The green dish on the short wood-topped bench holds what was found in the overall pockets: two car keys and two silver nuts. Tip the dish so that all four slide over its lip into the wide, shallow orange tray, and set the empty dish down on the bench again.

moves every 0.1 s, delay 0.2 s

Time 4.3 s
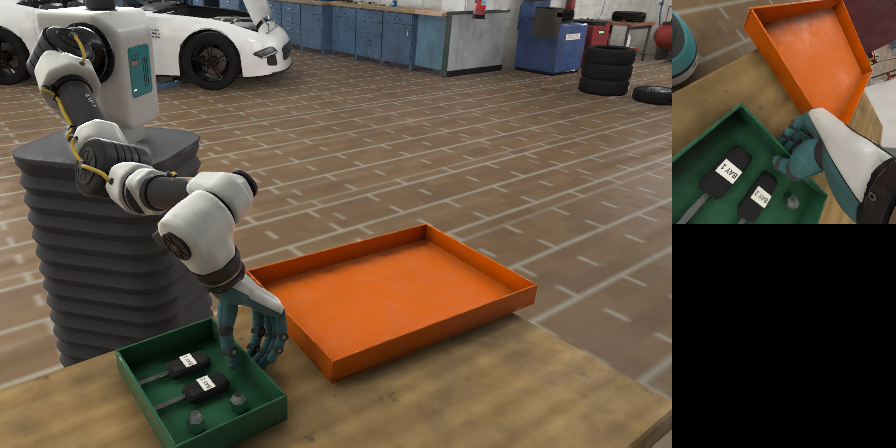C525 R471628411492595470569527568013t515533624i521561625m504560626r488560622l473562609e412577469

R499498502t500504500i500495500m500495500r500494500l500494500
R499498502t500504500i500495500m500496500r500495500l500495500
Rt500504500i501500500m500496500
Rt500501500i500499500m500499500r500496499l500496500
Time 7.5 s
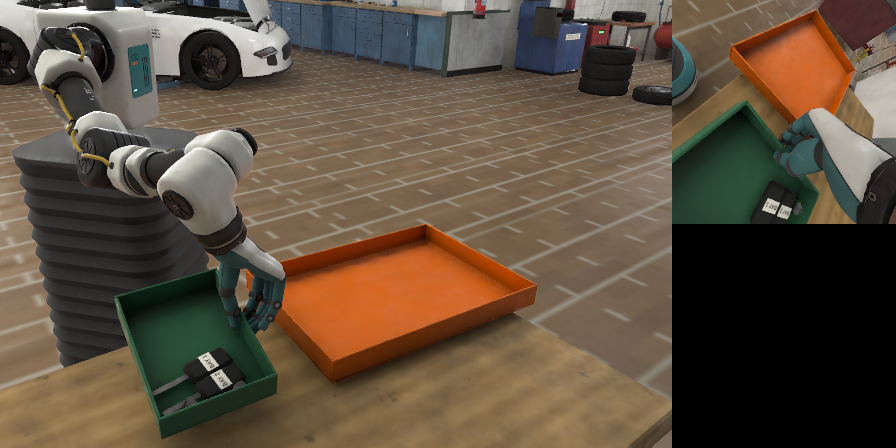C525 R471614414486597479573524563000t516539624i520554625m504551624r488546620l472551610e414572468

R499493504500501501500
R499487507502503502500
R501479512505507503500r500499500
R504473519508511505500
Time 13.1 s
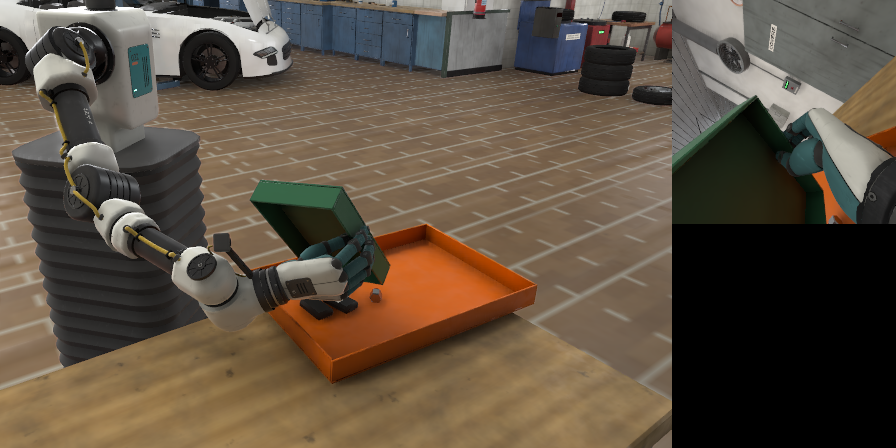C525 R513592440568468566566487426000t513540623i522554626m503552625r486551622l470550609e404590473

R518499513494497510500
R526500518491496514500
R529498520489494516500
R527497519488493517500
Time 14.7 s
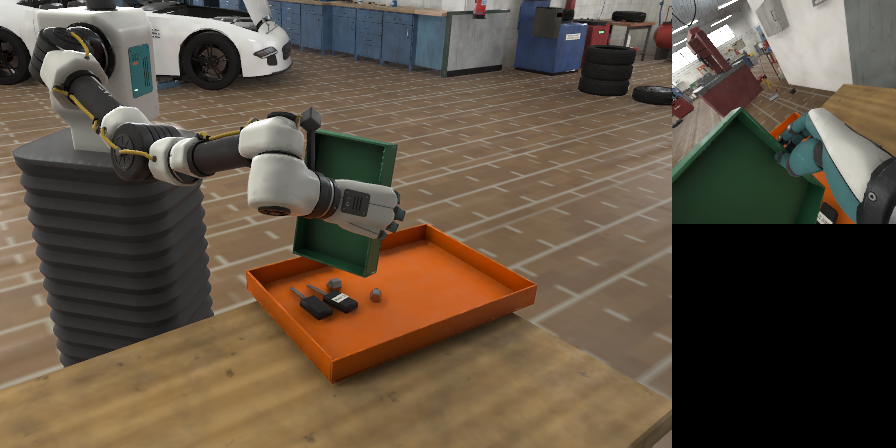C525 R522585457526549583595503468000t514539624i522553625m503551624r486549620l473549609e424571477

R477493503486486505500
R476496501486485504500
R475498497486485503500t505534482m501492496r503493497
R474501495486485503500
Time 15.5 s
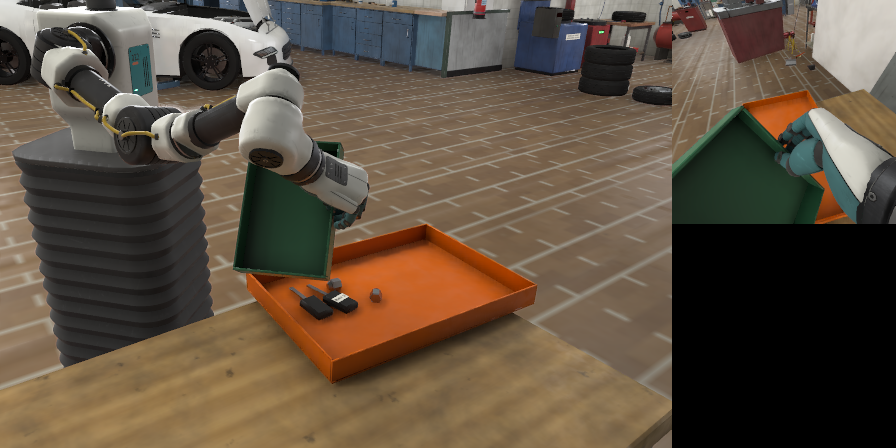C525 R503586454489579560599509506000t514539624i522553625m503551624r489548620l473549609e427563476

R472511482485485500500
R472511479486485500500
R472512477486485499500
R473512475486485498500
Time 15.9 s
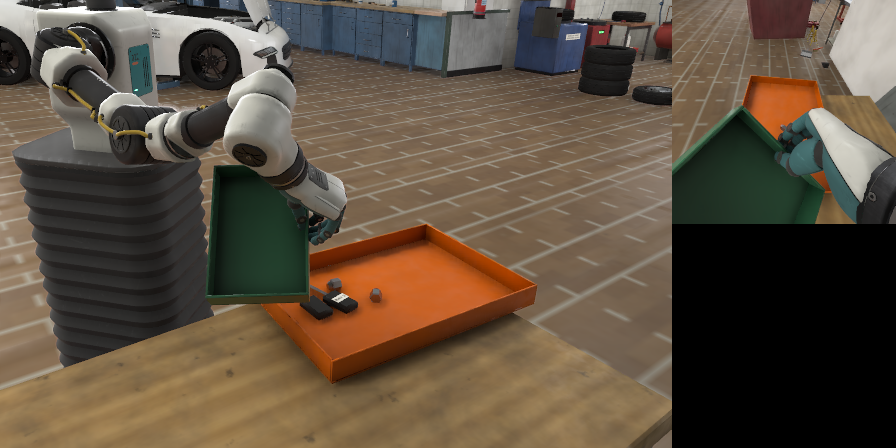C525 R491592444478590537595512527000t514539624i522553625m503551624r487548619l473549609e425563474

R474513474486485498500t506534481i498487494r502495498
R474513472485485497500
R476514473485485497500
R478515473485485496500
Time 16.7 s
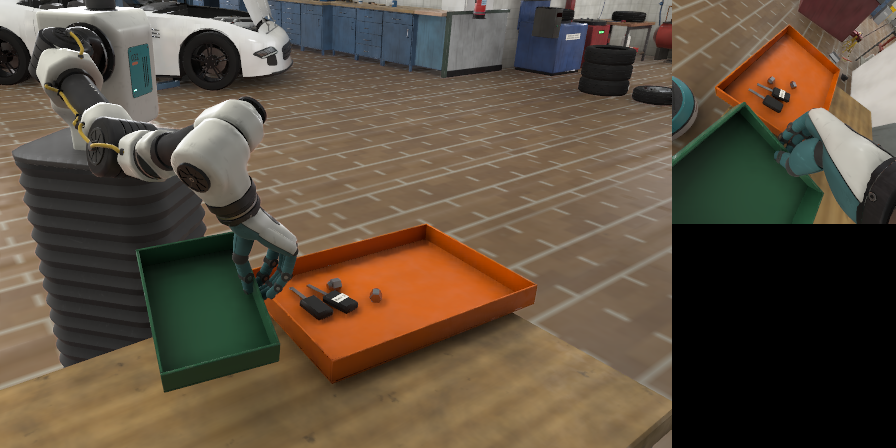C525 R474605421480598493581520556000t516539624i522554625m503551624r489547620l473549609e418567469

R492529488485489493500
R495529491486491494500i501481492m502491496r500499500
R497527495489494496500t504532483i501479491r500501501
R499522499493496497500t503532482r500503502
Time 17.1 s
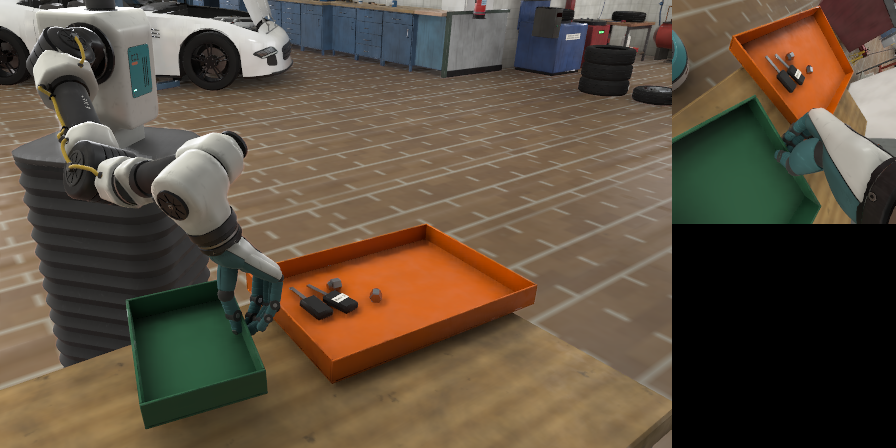C525 R471618412494595468572526564000t516541623i517556625m503551624r488545618l473549609e406580467

R499517501496498498500
R499513502t498532482i496482492r500501501
R499508503i495486494m500491495
R498505503
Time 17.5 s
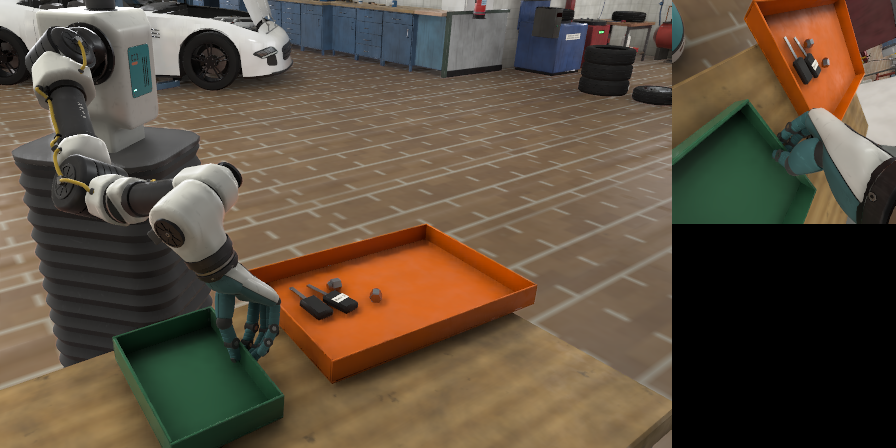C525 R471627411499592461571528565000t519540624i523555625m505551625r488548620l473549609e402585468

Ri499481491
hold
hold
Rt497532482i496483493m500493496
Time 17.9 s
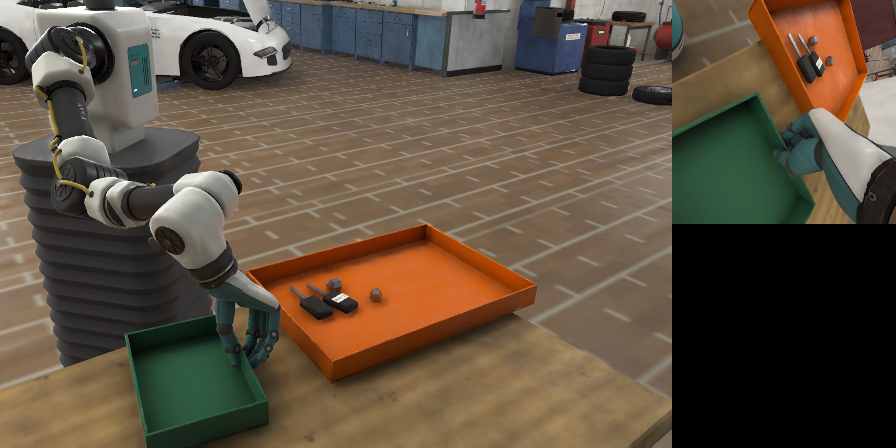C525 R471628411499592461571528565000t519540623i523556626m505550624r488547620l473549609e401585468

hold
R499500502t497518493i497492497m500497498
Rt501500500i500499500m501500500
Rt500498500i501502500m501502500r500502500l500502500
R499500501500500500500t500496499i502504499m500504500r500505500l500504500
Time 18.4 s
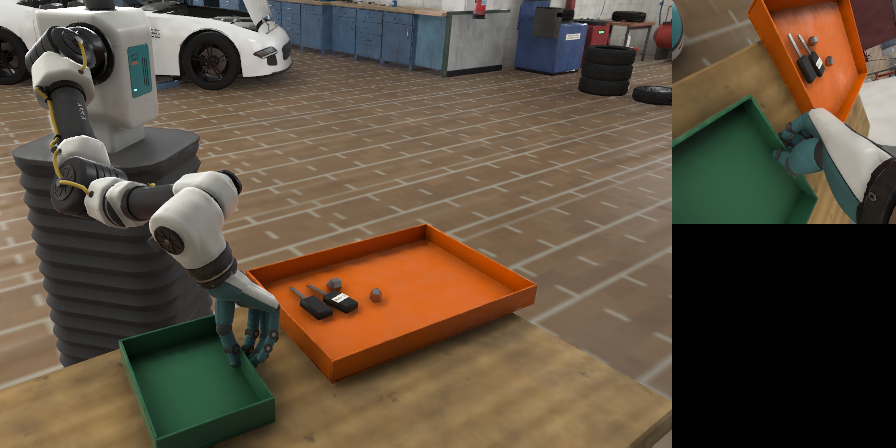C525 R471628411499592461571528564000t519539624i524555626m504550624r488547620l473549609e401585468

Rt498493500i501509500m500509501r500512501l500512500
Rt496492500i498509500m500511501r500512501l499515501
R499498502t496495501i498509501m500508501r499510501l500511500
Rt497499500i496508500r499506501
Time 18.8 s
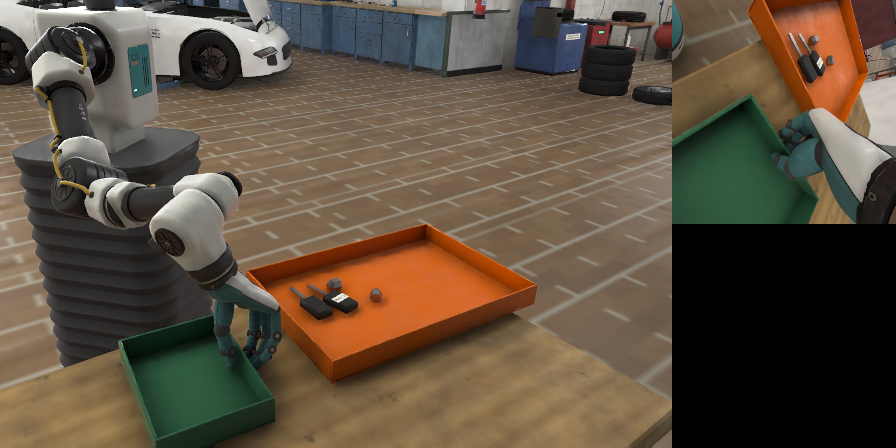C525 R471628411499592461571528564013t518532624i524561625m505559625r488558620l473560609e401585468

R500495502i496506500l500502500
R500487502i497505501
R500474502t500488500i498515500m500513500r500511500l500512500
R501460501500501499500t500481500i501515500m500518500r500518500l500514500
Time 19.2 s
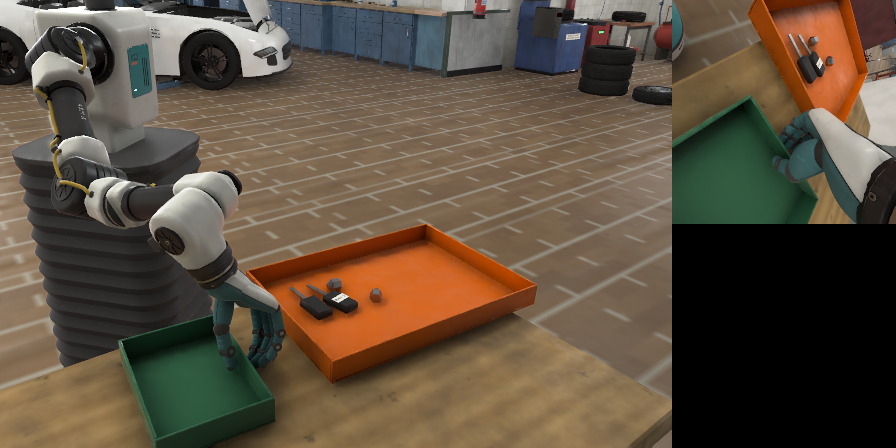C525 R471627411499592461571528565020t515530624i520568625m504563625r487563621l473566609e402585468

R507453502501503496500i502511500m500516500l501513499
R516451503503506492500t500491500m500509500r500509500l500508500
R524456504505509490500r500504500l500506500
R527461504507510488500
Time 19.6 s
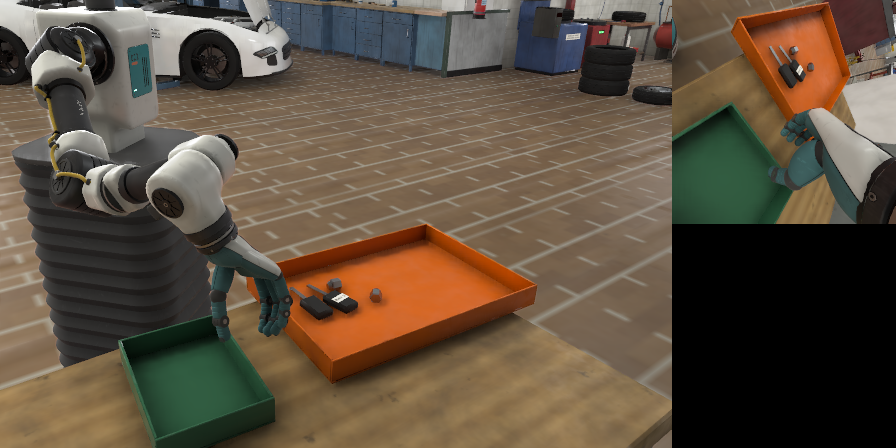C525 R475610412502593463575523562054t515512624i521583625m504581625r487581621l473582609e403580466

R528464505508510487500
R527463505508510487500
R522466505507508489500
R515474504505506492500
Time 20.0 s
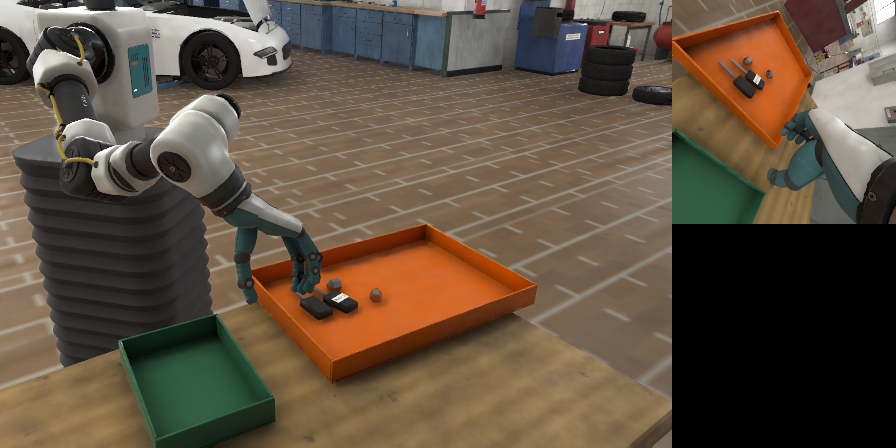C525 R486596413514595472585503552056t515511624i521583625m504582625r487583621l473585609e409574466

R508484503503504495500
R503492502
R500497502500500499500
hold
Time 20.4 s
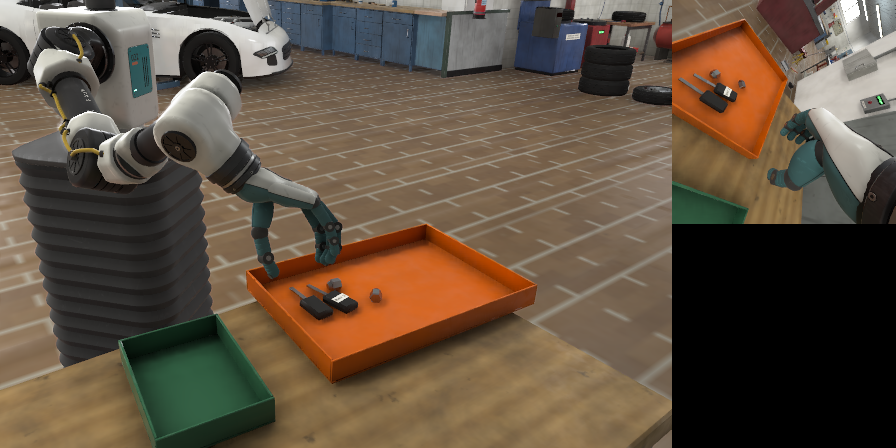C525 R491589414519595476588494547056t515511624i521583625m504582625r487583621l473585609e410572466

hold
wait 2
R499499501
hold
R499498501
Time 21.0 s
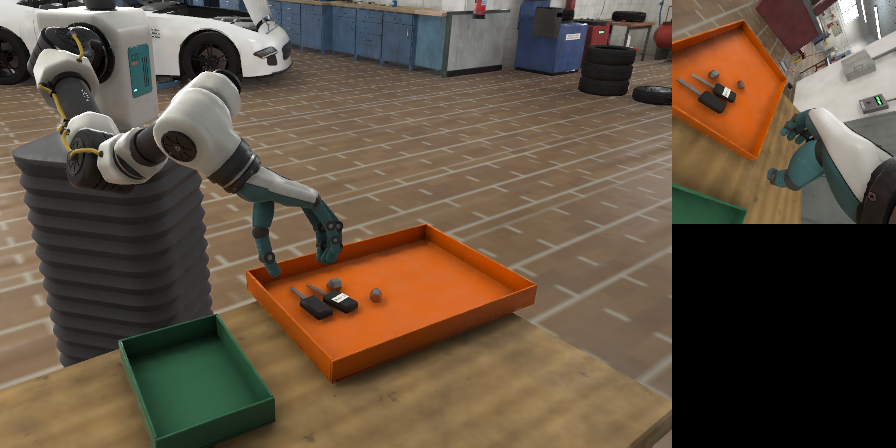C525 R491589414520595476588494547056t515511624i521583625m504582625r487583621l473585609e410572466

hold
hold
hold
hold
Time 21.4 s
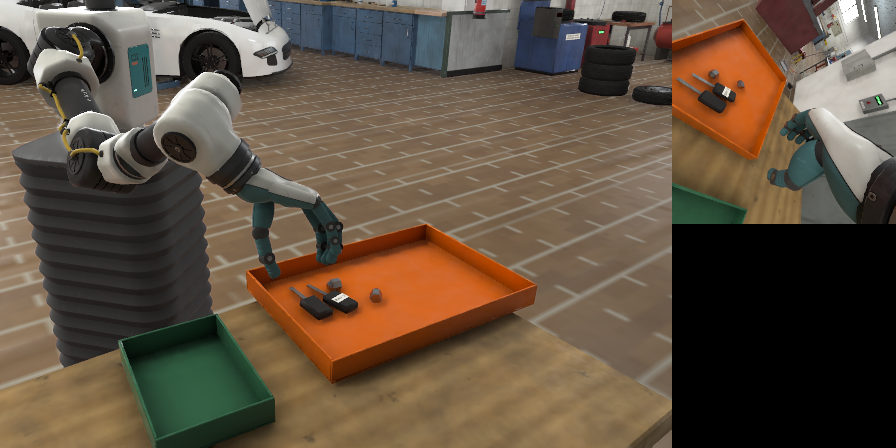C525 R491589414520595476588493547056t515511624i521583625m504582625r487583621l473585609e411572466

hold
hold
hold
hold
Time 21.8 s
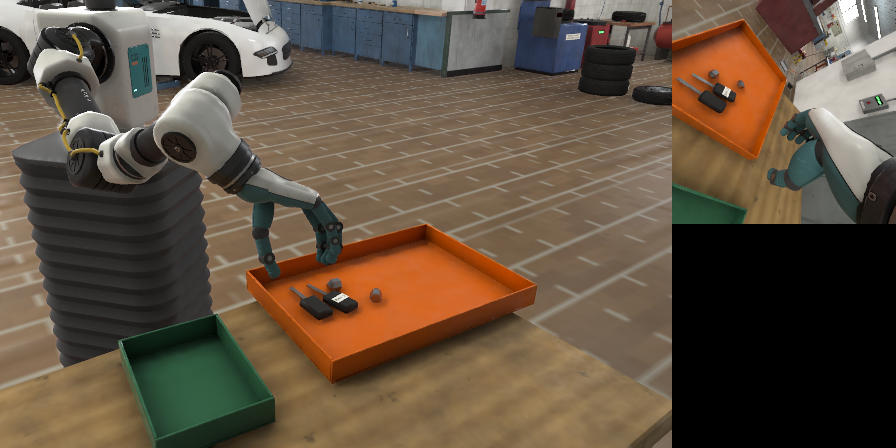C525 R491589414520595476588493547056t515511624i521583625m504582625r487583621l473585609e411572466

done
